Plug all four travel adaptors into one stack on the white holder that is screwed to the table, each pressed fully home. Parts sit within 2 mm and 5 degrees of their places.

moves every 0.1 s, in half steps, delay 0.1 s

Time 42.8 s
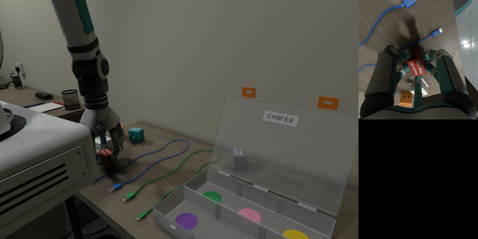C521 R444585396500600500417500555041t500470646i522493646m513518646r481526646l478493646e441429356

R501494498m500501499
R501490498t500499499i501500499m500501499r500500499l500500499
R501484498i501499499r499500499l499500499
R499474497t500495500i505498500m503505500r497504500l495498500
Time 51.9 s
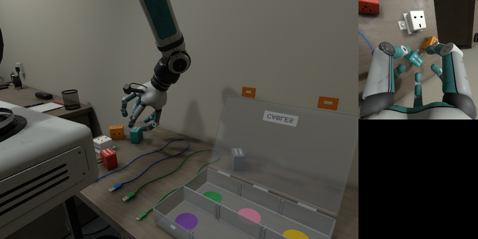C521 R462572433440577519519491598065t500460647i539488646m524533646r476532646l462488646e469444364

R505512491520456513500
R503512495517466511500
R502508496511478508500
R500504496507488504500
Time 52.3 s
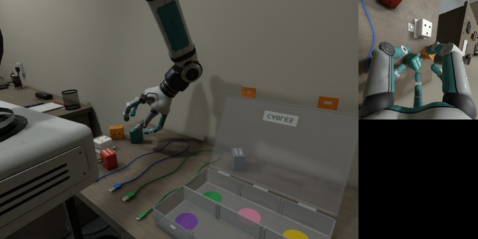C521 R463574432430570511495479598065t500460647i539488646m524533646r476532646l462488646e474452369

R499500497504494502500
hold
hold
hold
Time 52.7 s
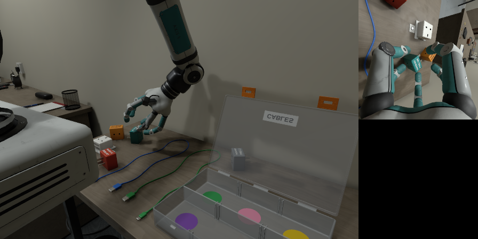C521 R462574432429569510492478597065t500460647i539488646m524533646r476532646l462488646e474452369

R497500510500502500500
R493502521500504500500
R489512526500506500500
R487522525500508500500
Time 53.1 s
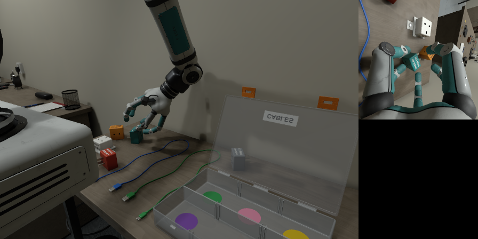C521 R461576436429569512495478597065t500460647i539488646m524533646r476532646l462488646e473454371

R489532517
R489536508t500502500i499500500m499499500r501499500l501500500
R492532503t500505500i495501500m497497500r503497500l504501500
R494524499m497497500
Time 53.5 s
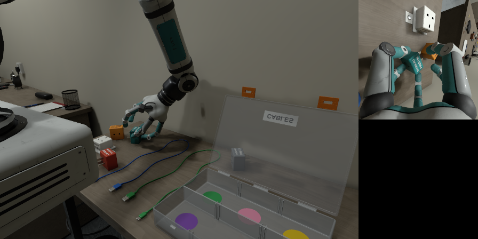C521 R459583439429569513497478598063t500461647i538488646m524532646r477532646l462488646e473458374

R497512496t500502499i497501499m498497499
R499502497t500505498i492503498m495493498r505493498l508502498
Rt500508498i490504497m494491497r506491497l510503497
Rt500504499i494502498m496495498r503495498l506502498
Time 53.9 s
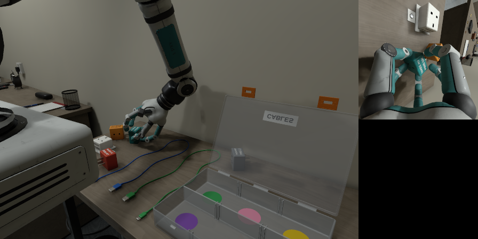C521 R458585439429569513497478598048t500468645i531490645m519526645r482526645l469490645e473461375

Rt500504499i494502498m496495498r504494498l507503498
Ri494501498
hold
Rl506502498
